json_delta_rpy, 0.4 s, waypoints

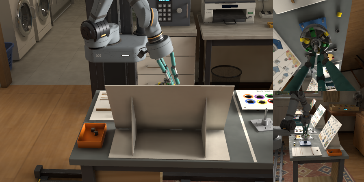R 391 335 919, 0 34 -94, -87 -47 -17, 17. Base. Camera 1819 334 1593, -89 -10 -45, -9 100 -4

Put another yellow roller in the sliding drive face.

{"arm": {"position": {"x": 0.6, "y": -0.1, "z": -7.9}, "grip": 0.10}, "base": {"forward": 0.0, "left": -0.2, "turn_left": 0.0}}
